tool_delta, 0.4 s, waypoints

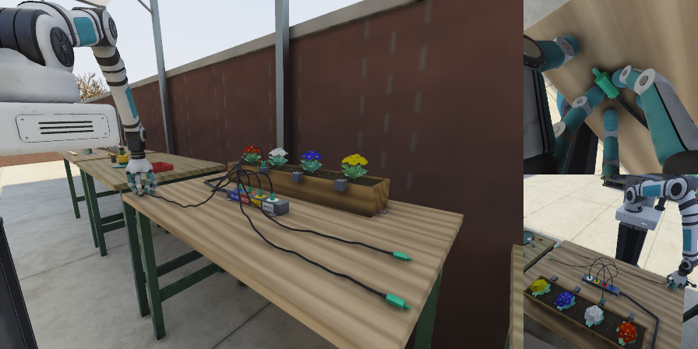R -545 302 1050, -4 100 3, 81 5 -58, 75, tips 0 -59 146, 16 -6 149, 23 31 147, -23 31 147, -14 -5 149. Base. Camera 1119, -1 22 97, 100 3 0

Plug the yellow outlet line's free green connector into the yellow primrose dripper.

R499501503503500500493t500505500i495502498m497496500r503496500l504501498 B500500500
